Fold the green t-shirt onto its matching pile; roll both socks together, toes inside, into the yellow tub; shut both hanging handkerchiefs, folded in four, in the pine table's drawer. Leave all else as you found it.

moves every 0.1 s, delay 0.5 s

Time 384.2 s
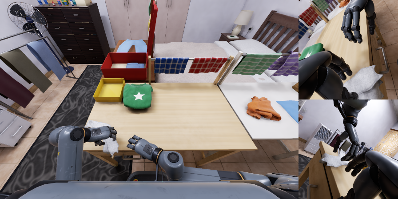C550 R484643292458587526427450546060t517508623i527585624m506585624r484585621e608602249 L445644302498600503413500450039t517481623i526425625m506425624r485425621e445617209 E500550

L500510500e489497494
L500509500e490497495
L500507499t500501500i500499500m500499500r500499500e490497495
L501504498e491496494
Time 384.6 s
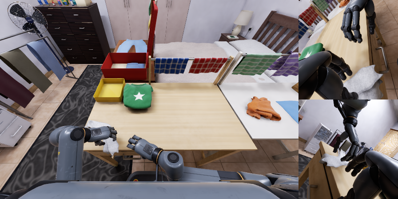C550 R484643292458587526427450546060t517508623i527585624m506585624r484585621e608602249 L445644302498600503413500450039t517481623i526425625m506425624r485425621e445617209 E500550

L502501497e493496494
Le504499498
L500500499e516503503
Le522504506
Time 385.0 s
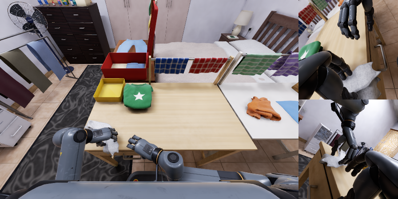C550 R484643292458587526427450546060t517508623i527585624m506585624r484585621e608602249 L445648302498600503413500450039t517481623i526425625m506425624r485425621e441615207 E500550

L501500499t500502500i500499500m500499500r500499500e518503504
L502500497e509500500
L501498497
L500494499
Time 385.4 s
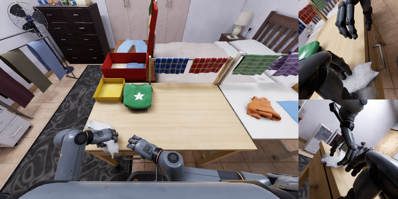C550 R484643292458587526427450546060t517508623i527585624m506585624r484585621e608602249 L446649301498600503413500450040t517481623i526425625m506425624r485424621e439614205 E500550

L499490501e511503507
L499488502e532506517
L498489503500502500500e525507520
L495491505499506500500e494507516
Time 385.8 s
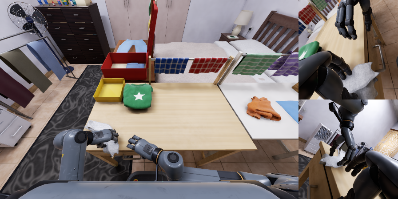C550 R484643292458587526427450546060t517508623i527585624m506585624r484585621e608602249 L446649300498600503413500450042t517483623i526424625m506424624r485424621e446615206 E500550

R498500500501501502500t500501500m500499500 L490493509499509499500e470508516
R495501499502503504500 L484495513499509498500e461507519
R493502499503505505500i500499500r500499500 L480495516499509498500e457505521
R491503499504505506500 L479494518499509499500e452500522
